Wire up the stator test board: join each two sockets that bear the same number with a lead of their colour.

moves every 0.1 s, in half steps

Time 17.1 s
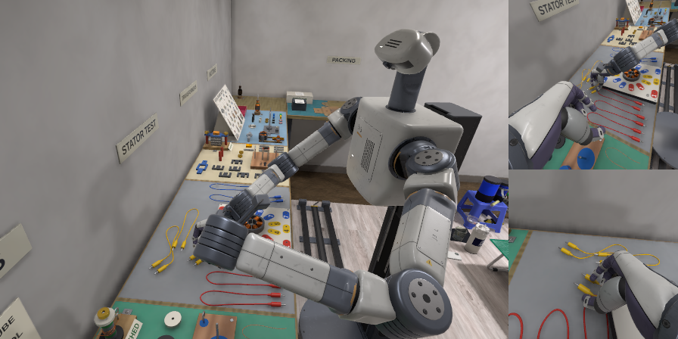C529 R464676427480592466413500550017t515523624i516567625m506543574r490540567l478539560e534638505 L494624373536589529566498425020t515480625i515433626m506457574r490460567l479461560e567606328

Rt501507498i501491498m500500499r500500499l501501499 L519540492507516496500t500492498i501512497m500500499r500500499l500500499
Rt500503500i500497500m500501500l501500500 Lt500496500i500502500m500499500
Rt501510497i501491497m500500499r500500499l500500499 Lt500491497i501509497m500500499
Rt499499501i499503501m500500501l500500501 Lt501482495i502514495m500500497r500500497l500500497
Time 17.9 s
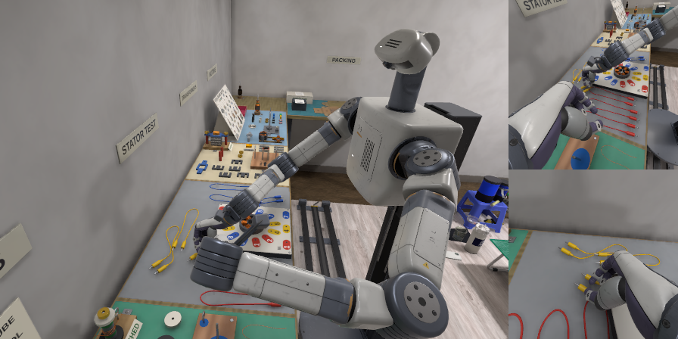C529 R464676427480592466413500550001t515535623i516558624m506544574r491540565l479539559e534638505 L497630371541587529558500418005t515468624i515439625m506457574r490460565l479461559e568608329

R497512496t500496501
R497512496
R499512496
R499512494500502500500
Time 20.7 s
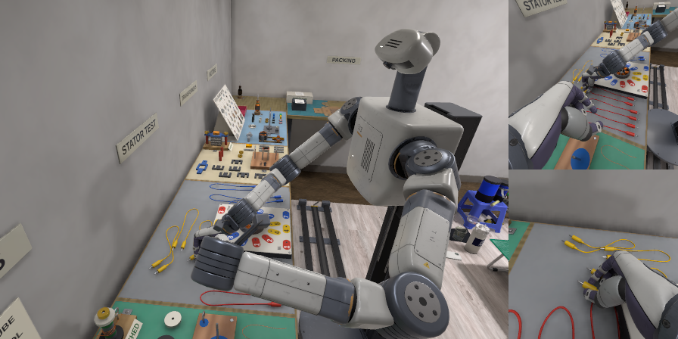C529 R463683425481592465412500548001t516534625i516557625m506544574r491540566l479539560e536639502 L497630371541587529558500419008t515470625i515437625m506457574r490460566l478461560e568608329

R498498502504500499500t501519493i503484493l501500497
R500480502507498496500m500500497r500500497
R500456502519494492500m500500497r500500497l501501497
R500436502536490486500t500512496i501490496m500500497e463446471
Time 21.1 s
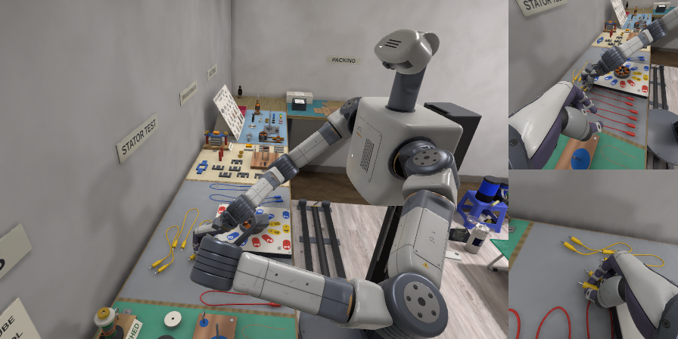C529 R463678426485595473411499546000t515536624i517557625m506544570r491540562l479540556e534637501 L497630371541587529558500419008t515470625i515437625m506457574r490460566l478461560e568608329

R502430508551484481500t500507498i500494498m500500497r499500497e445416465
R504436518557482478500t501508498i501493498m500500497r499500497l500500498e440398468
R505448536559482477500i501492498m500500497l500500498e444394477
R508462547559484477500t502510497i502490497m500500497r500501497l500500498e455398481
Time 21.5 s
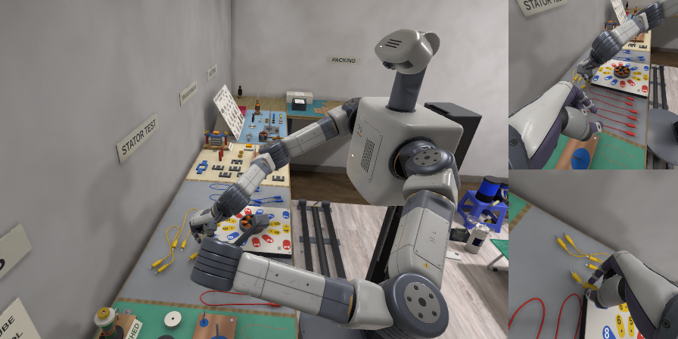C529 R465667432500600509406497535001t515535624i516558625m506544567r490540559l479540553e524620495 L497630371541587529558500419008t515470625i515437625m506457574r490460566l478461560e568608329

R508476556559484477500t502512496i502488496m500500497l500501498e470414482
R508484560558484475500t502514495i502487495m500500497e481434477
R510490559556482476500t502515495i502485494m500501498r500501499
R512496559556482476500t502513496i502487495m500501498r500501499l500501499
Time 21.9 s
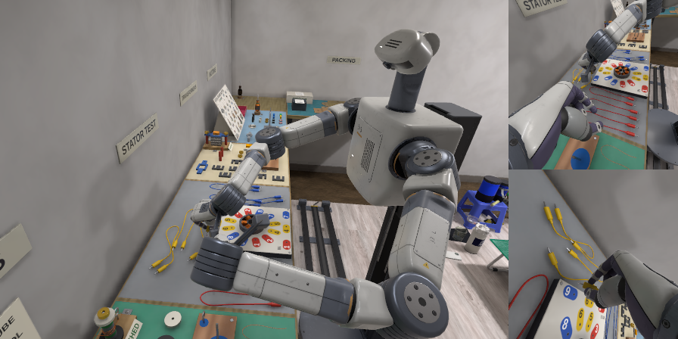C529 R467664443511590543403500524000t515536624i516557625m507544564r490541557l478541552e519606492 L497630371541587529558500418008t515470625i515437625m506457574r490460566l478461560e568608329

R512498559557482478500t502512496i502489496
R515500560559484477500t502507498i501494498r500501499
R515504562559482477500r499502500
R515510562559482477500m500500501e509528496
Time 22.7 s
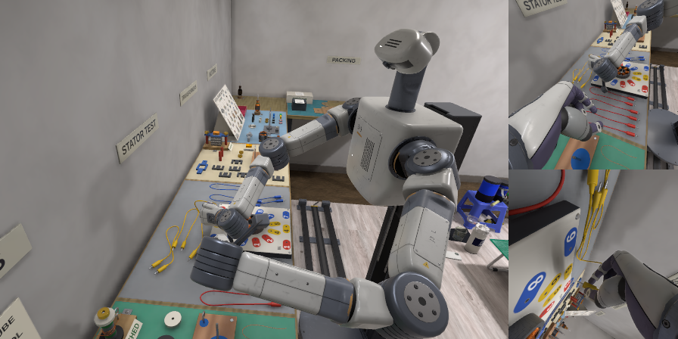C529 R472668468514533593402517509001t516535624i516558625m507545563r489543557l478542551e523616490 L497630371541587529558500419008t515470625i515437625m506457574r490460566l478461560e568608329

R502532512e515534501
hold
R500506502
hold
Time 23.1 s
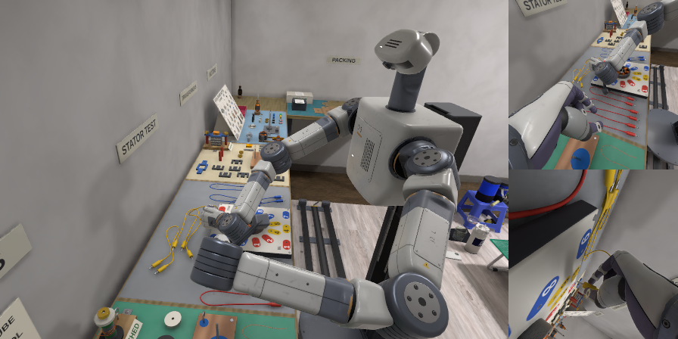C529 R472671469513532594402517508001t516535624i516558626m507545563r489543557l478542551e525620490 L497630371541587529558500419008t515470625i515437625m506457574r490460566l478461560e568608329

hold
hold
R500500500500500508500
R500500500497500517500
R500502500497500523500
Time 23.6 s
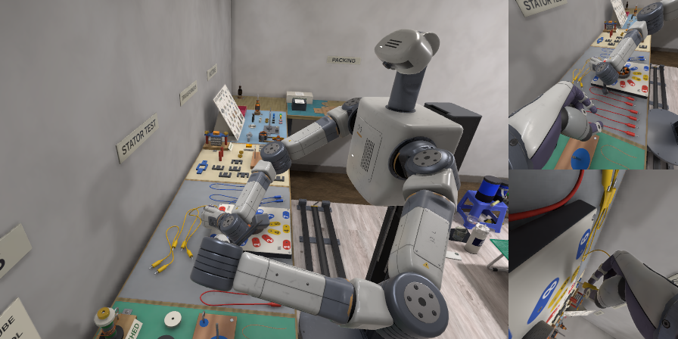C529 R472671469512533593401512508001t516535624i516558626m507545563r489543557l478542551e525620491 L497630371541587529558500419008t515470625i515437625m506457574r490460566l478461560e568608329

R498504502496500521500
R500506500499500515500e509516504
R500508500
R500508500
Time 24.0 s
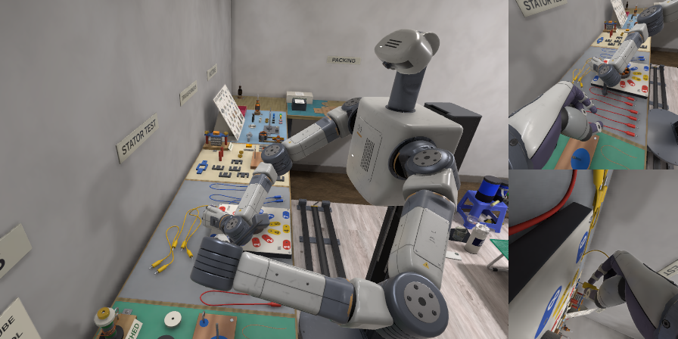C529 R472672470508536593400502508001t516535624i516558626m507545563r489543557l478542551e526623491 L497630371541587529558500419008t515470625i515437625m506457574r490460566l478461560e568608329

R500508500
R500508500
R500508500
R500506500
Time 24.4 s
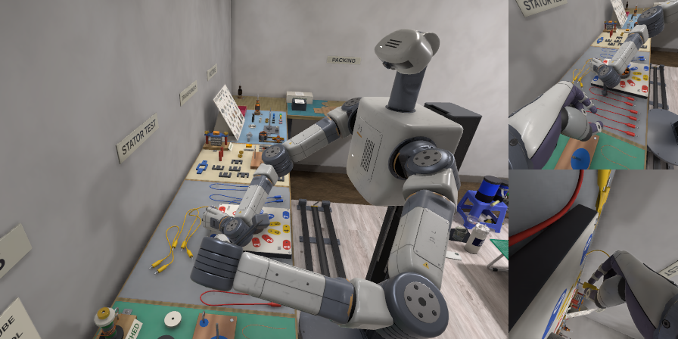C529 R472674470508536593400502508001t516535624i516558626m507545563r489543557l478542551e527623491 L497630371541587529558500419008t515470625i515437625m506457574r490460566l478461560e568608329

hold
Rt502509497i502490496
Rt502510497i502488495
Rt502512496i502487495m500500499r500500499
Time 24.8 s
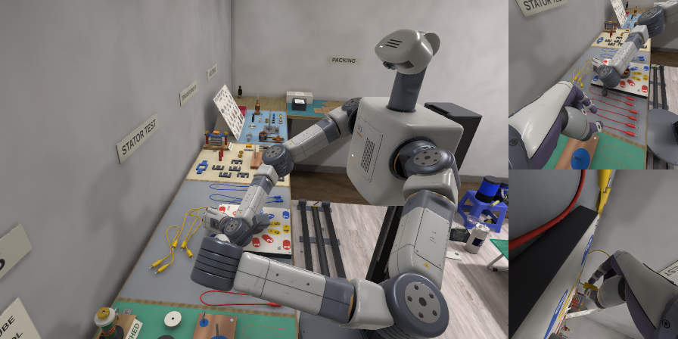C529 R472674469508536593400502508001t515535624i516557625m507545564r489543557l478542551e527624490 L497630371541587529558500419008t515470625i515437625m506457574r490460566l478461560e568608329

R500500502t503515495i503485494
R502496500t503517494i503484493
R500494500502500500500
R500492500t503514496i502487495
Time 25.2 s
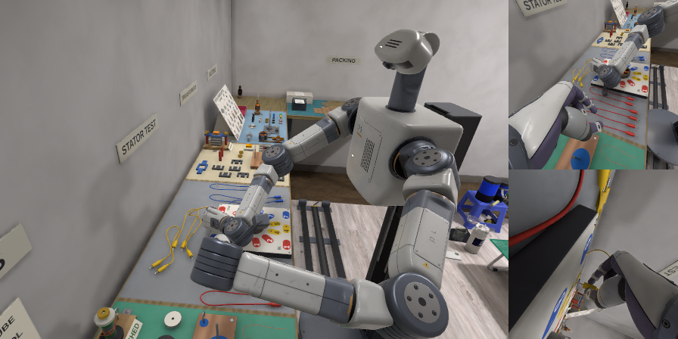C529 R472673469508535593400502508000t516535624i516556625m507545563r490543556l478542551e527623491 L497630371541587529558500419008t515470625i515437625m506457574r490460566l478461560e568608329

R500492500t502509497i501492497
Rt502507498i501494498
hold
Rm500500501
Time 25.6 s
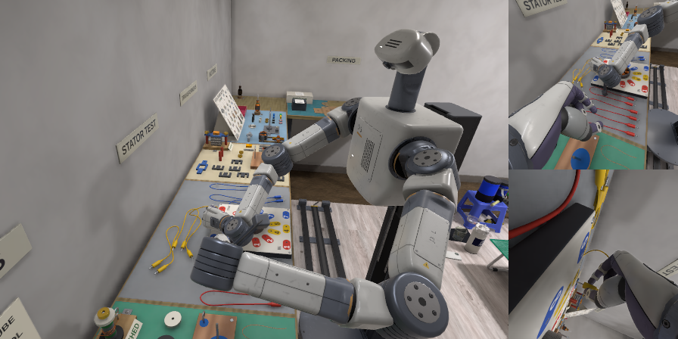C529 R472672469508535593400502508001t516535624i517557625m507545563r490543556l478542551e527623491 L497630371541587529558500419008t515470625i515437625m506457574r490460566l478461560e568608329

hold
hold
R500502498498500502500
R498502498
R498504498498500502500
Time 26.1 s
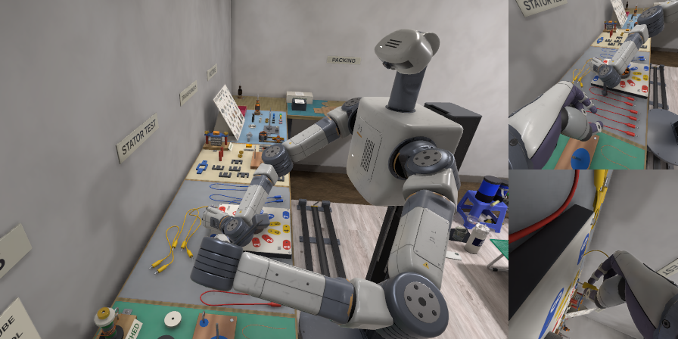C529 R472672469508536593400501508001t516535624i517557625m507545563r490543556l478542551e527623491 L497630371541587529558500419008t515470625i515437625m506457574r490460566l478461560e568608329

R498506500
R500508500
R500508500
R500506500
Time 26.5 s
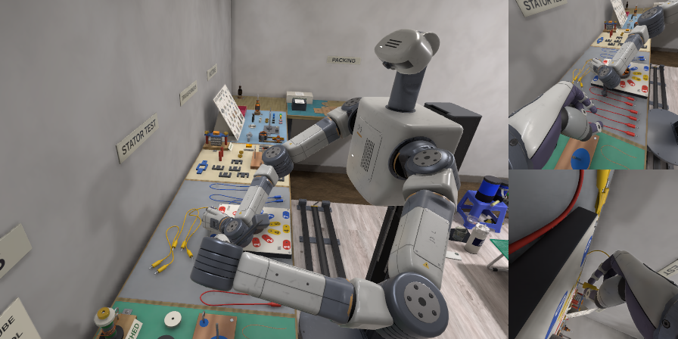C529 R472674469508536593400500508001t516535624i517557625m507545563r490543556l478542551e527624490 L497630371541587529558500419008t515470625i515437625m506457574r490460566l478461560e568608329

hold
hold
R500500500
hold
hold
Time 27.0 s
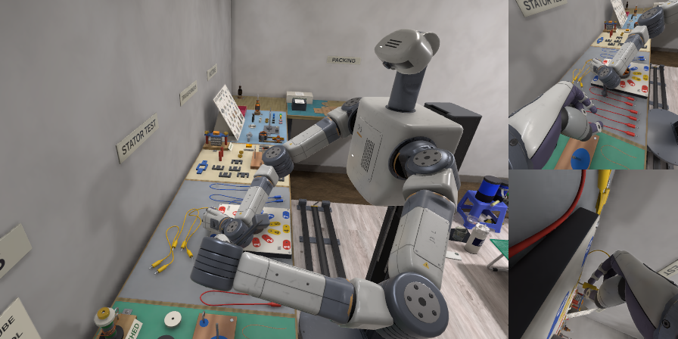C529 R472674469508536593400500508001t516535624i517557625m507545563r490543556l478542551e527624490 L497630371541587529558500419008t515470625i515437625m506457574r490460566l478461560e568608329

R500502502499500504500
R501504504
R501506504
R500506502
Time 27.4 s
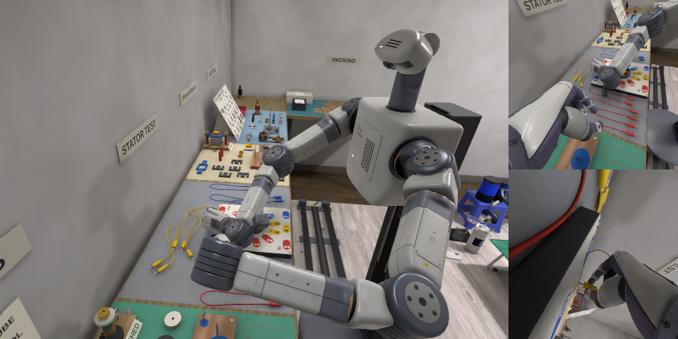C529 R472675470507536593400498508001t515535624i517557625m507545563r490543556l478542551e527624491 L497630371541587529558500419008t515470625i515437625m506457574r490460566l478461560e568608329

R500506500t504510497i501492497
R500508500t504511497i501490497
Rt504513496i501488496m500500499
R500506502t503511497i501490497
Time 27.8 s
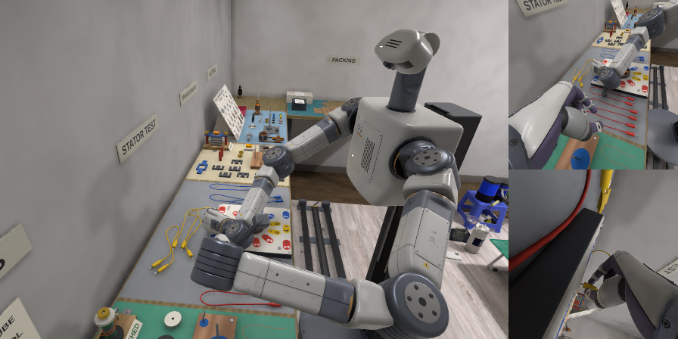C529 R472675469507536593400499508001t516535624i516557625m507545563r490543556l478542551e528625490 L497630371541587529558500419008t515470625i515437625m506457574r490460566l478461560e568608329

R500506502t504513496i502489496
R500508502t504515495i502487495
Rt504516494i502485494
Rt505517494i503485494
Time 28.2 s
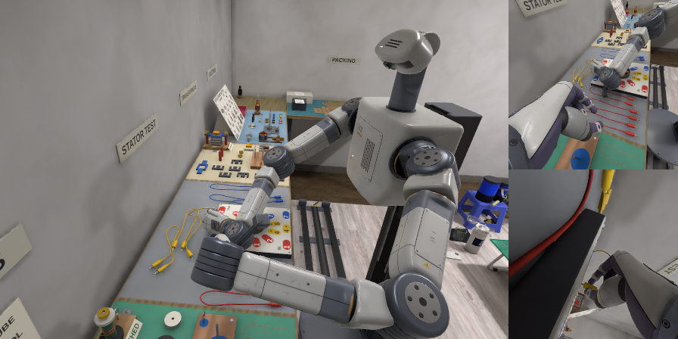C529 R472676469507536593400498508000t516536624i516557625m507545563r490543556l478542551e528625490 L497630371541587529558500419008t515470625i515437625m506457574r490460566l478461560e568608329

hold
R500504502
Rt503512496i501488495
R500502502t501504499i500496499
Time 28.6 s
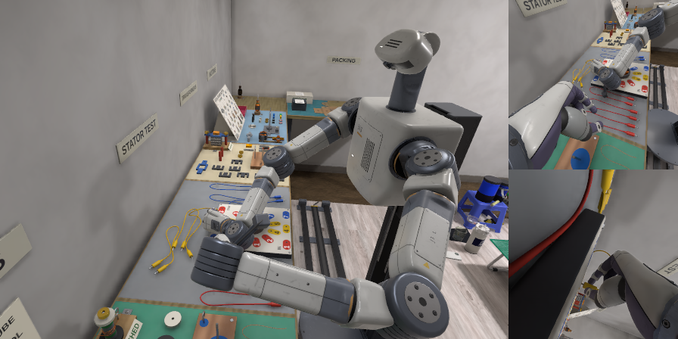C529 R472676469507536593400498508000t516536624i516557625m507545563r490543556l478542551e528625490 L497630371541587529558500419008t515470625i515437625m506457574r490460566l478461560e568608329

R500500500t500499500i500501500
R501494504485500499500t500497500i500503500
R503488505471500500500t500497500i500503500
R502482510462500502500
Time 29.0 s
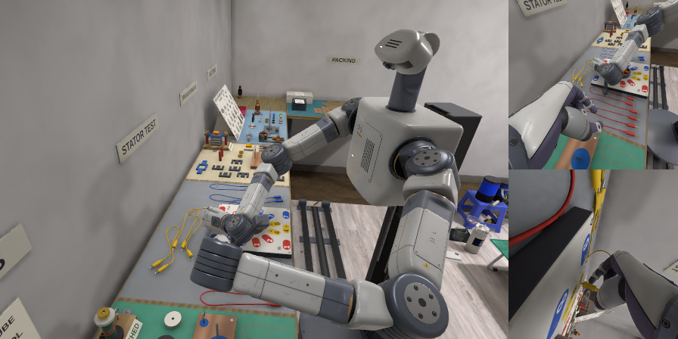C529 R473675470507547588400500508005t515533624i516560625m507545563r490543556l478542551e526625495 L497630371541587529558500419008t515470625i515437625m506457574r490460566l478461560e568608329

R502482508462500502500
R501488506474500501500
hold
hold
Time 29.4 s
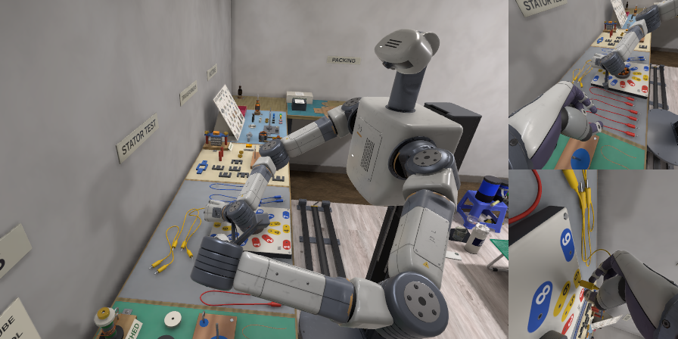C529 R473673471506560580400500508006t515532624i516561625m507545563r490543556l478542551e525624505 L497630371541587529558500419008t515470625i515437625m506457574r490460566l478461560e568608329

hold
hold
hold
R500500502t500505500i500495500m499498512r500497510l501497509
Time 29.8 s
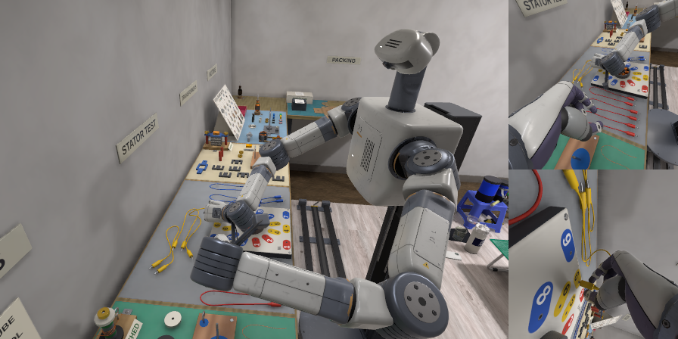C529 R473674470506560580400500508006t515532624i516561625m507545563r490543556l478542551e525624504 L497630371541587529558500419008t515470625i515437625m506457574r490460566l478461560e568608329

hold
Rt500505500i500499500
Rt500507498i501492497
Rt502521491i504477490m500501498r500501498l500501498
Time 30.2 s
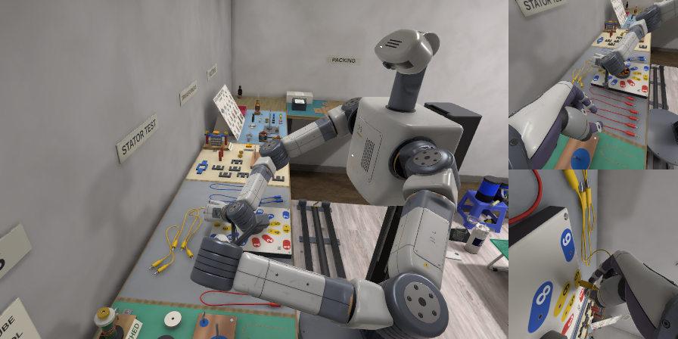C529 R473673471506560580400500508001t515535625i516559626m506543574r490540566l479539560e525624505 L497630371541587529558500419008t515470625i515437625m506457574r490460566l478461560e568608329

Rt504534483i507465481m501500497r500500497l501500497
R502502500t505537480i508462478l501500497
R504508497498502498500m500500497r500500497l501501497
R505514497m500500497r500500497l501500497
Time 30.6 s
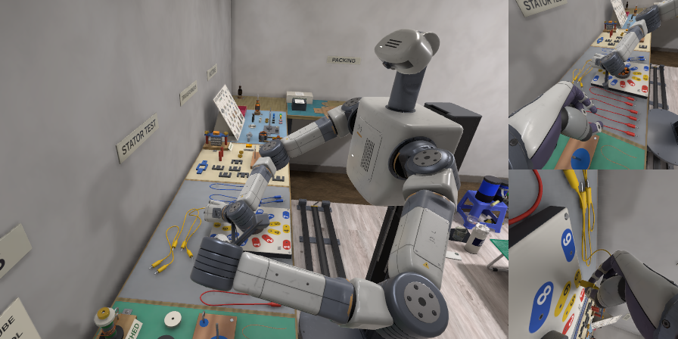C529 R473674471506560580400500508000t515537624i516558625m507543571r490540563l479539556e525624505 L497630371541587529558500419008t515470625i515437625m506457574r490460566l478461560e568608329

R505522497495502497500m500500497l500500498
R506530499m500500497r500501497l500500498
R506528501497500496500
Rm500500497r500501497l500501498
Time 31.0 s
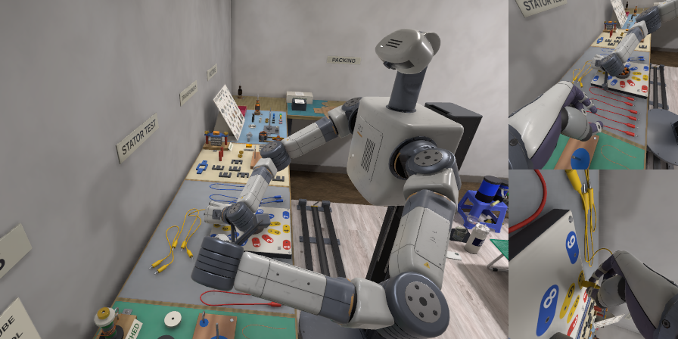C529 R473676470507561579400499509000t513539623i515560626m506544567r490541559l479540553e526625504 L497630371540587529558500419008t515470625i515437625m506457574r490460566l478461560e568608329

R504516501
R500506502501498496500m500500497r500501498l500501498
R498500500504498497500
R498496500
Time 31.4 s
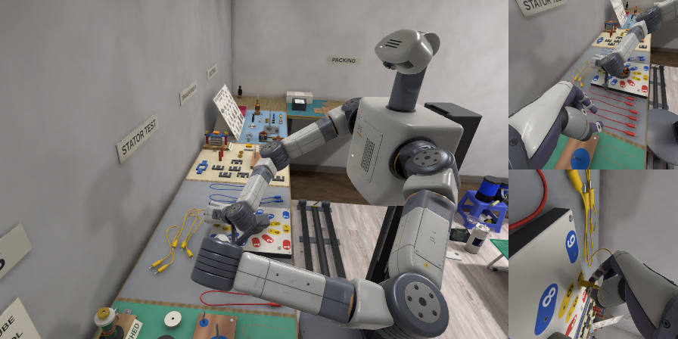C529 R473675470506560580400500508000t514539623i516560626m507544564r490542557l478541551e525625504 L497630371541587529558500419008t515470625i515437625m506457574r490460566l478461560e568608329

R500504500t505534481m500501498r500501499l500501499
R504510501498500498500t503527487i506469485m500501499l500501500
R502506500t501510497i502489497
R498498498500500498500t501499500i500501500m500499501r500499501l500499501
